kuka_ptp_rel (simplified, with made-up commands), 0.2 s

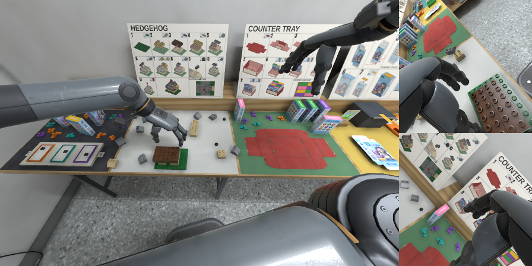R joints 94 135 -73 119 -68 71 -173, 400 -377 306, 0 0 -100, 100 1 0, 96, tips 17 -13 122, 29 106 123, 6 107 125, -18 107 121. L joints 90 63 -83 118 124 -54 -42, 442 21 87, -4 7 -100, 27 96 6, 75, tips 17 -2 124, 28 -92 125, 6 -94 125, -13 -40 67. Torso joints 527. Head -14 51. Camera 124 -19 497, 61 -15 -77, -24 -97 0

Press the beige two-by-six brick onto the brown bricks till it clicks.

L: PTP_REL {A1 -0.27, A2 -3.71, A3 0.66, A4 -3.82, A5 -0.28, A6 -0.37, A7 -0.42}
L: GRIP(56.8)
L: SET_thumb({thumb_x 0.1, thumb_y -6.5, thumb_z 0.3})
L: SET_index({index_x -0.8, index_y 7.7, index_z 0.0})
L: SET_middle({middle_x 0.0, middle_y 7.9, middle_z 0.0})
